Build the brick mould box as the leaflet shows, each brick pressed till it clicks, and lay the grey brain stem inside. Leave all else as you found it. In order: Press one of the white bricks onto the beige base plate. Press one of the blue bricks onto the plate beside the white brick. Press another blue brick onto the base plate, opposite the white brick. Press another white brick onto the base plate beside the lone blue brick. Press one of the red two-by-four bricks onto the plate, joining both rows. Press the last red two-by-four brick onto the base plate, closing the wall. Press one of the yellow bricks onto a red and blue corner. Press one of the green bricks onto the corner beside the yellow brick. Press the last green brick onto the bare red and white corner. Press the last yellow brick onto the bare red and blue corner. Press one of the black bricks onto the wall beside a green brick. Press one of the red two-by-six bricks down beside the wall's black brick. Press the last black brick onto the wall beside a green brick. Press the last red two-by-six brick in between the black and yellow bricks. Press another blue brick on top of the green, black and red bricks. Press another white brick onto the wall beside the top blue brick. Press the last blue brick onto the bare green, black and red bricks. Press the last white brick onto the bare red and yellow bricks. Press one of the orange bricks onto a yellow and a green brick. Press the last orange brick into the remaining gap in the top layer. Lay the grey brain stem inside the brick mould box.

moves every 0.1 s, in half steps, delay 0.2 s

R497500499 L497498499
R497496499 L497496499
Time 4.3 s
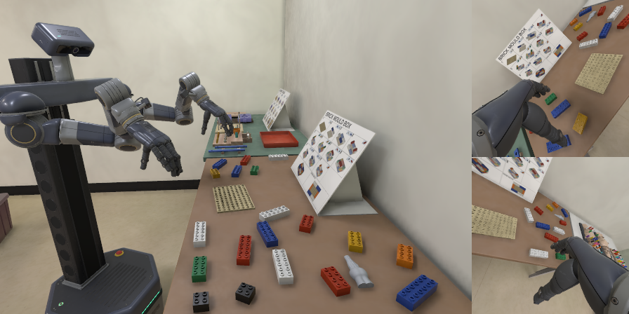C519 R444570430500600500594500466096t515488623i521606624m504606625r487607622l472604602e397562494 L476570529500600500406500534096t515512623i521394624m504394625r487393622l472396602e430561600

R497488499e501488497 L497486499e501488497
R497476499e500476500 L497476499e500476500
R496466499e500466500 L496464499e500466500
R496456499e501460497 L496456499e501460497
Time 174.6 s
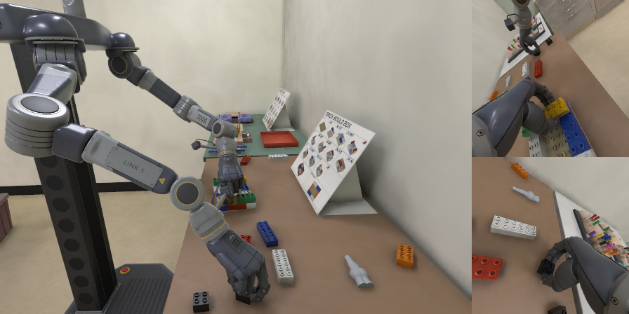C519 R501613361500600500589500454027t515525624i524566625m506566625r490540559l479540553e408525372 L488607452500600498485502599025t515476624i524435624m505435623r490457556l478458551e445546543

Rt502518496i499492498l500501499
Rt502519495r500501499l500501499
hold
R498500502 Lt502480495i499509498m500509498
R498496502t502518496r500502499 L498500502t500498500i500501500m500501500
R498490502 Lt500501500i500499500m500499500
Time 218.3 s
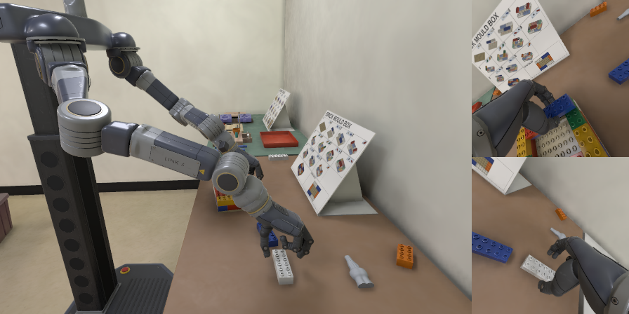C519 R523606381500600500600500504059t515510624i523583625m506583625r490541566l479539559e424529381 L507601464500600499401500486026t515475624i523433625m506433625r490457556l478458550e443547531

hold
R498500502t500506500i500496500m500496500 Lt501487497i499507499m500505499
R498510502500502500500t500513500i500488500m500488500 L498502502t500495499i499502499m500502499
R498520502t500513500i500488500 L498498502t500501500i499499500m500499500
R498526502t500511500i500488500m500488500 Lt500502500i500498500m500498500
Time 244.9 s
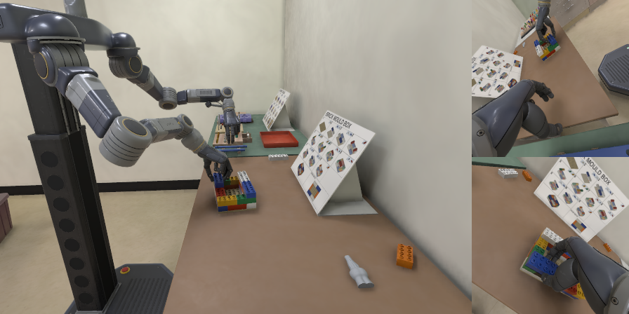C519 R480602483502600503599498515026t515526624i523567625m506567625r490543556l478542551e434542401 L488592584500600500479500598058t515490625i524417626m507417625r490460566l479461559e411540601

R498502498
R498504498
R498506498
hold
R498506498
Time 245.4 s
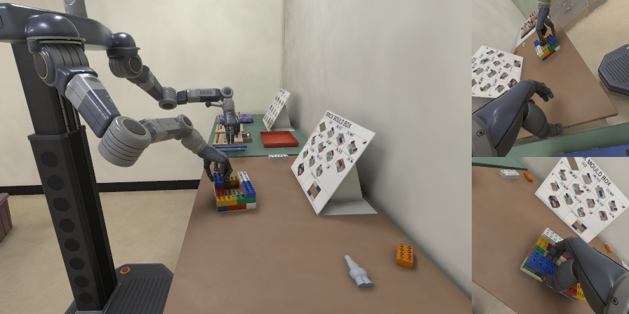C519 R480602483502600503599498515026t515526624i523567625m506567625r490543556l478542551e434542401 L488592584500600500479500598058t515490625i524417626m507417625r490460566l479461559e411540601

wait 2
R498502498t501511498i500494499m500495499
R498498498t500499500i500499500m500499500e506494500
Rt500499500i500501500m500501500
R498498498t500498500i500503500m500503500
R498488498t500497500i500504500m500504500
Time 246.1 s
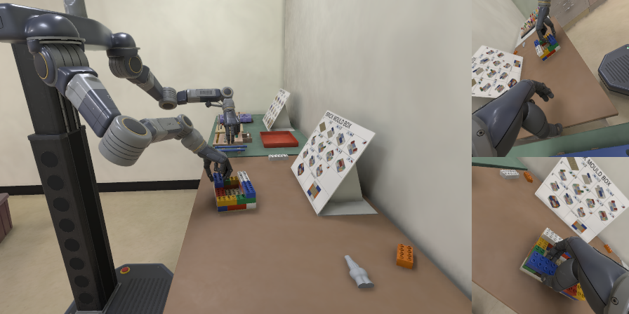C519 R480602483502600503599498515029t515524624i524568625m506568625r490543556l478542551e434542401 L488592584500600500479500598058t515490625i524417626m507417625r490460566l479461559e411540601

R498476498t500497500i500504500m500504500
R498470498t500497500
R502470498r500500503l500499501
R524480502498500500500i500501500m500501500r500500504l501498505
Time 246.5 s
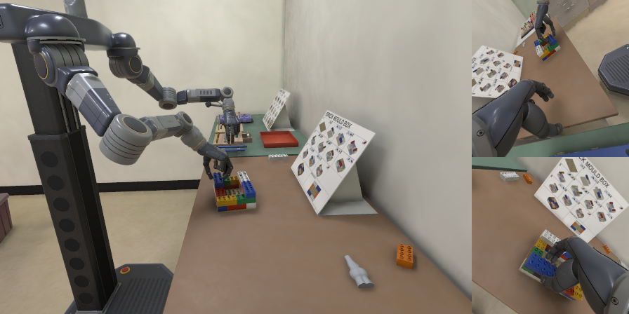C519 R480597483502600503599498515037t515521624i524573625m506573625r490543556l478542551e435541400 L488592584500600500479500598058t515490625i524417626m507417625r490460566l479461559e411540601

R542492505496502502500r500496505l500499504e530480522
R536502503496502502500m500501500r500498506l501498504e523484520
R518510503r500500503l501498503
R504518500r500501503l501499503
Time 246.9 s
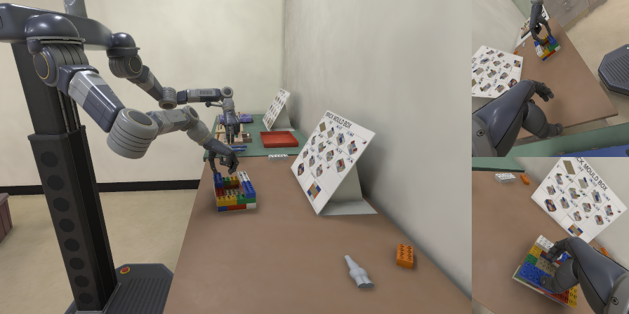C519 R486596484500600500599500514038t515520624i524573625m507573625r490540562l478540555e439537403 L488592584500600500479500598058t515490625i524417626m507417625r490460566l479461559e411540601

R498522498r500500502
R496522498500500500500r500499503
R496526496r500499501l500500501
R498536496l500500501
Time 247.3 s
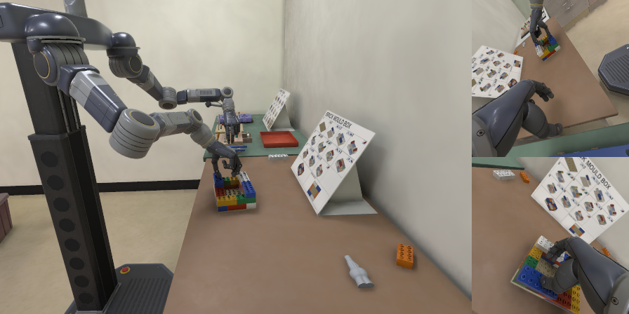C519 R487598484500600501599500514038t514521624i524573625m507574625r490541565l479539558e439539404 L488591584500600500479500598058t515490625i524417626m507417625r490460566l479461559e411540601

R498540496t501497501
R496544496
R498544494t503498502
hold
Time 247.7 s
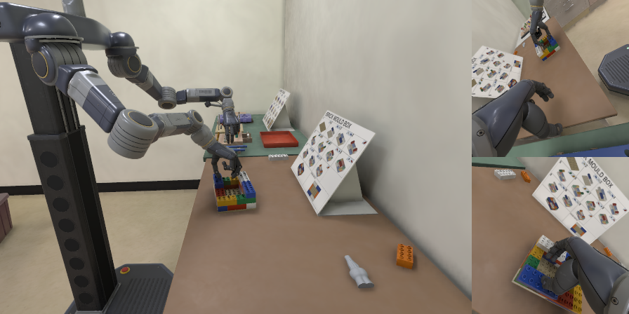C519 R487599485499600501599501515038t513520623i524573625m507574625r490540566l478539559e439539405 L487591584500600500479500598058t515490625i524417626m507417625r490460566l479461559e411540601

R497542492t504498503
R498532494t505498503
R498518494e498504498
R496502494t505497502
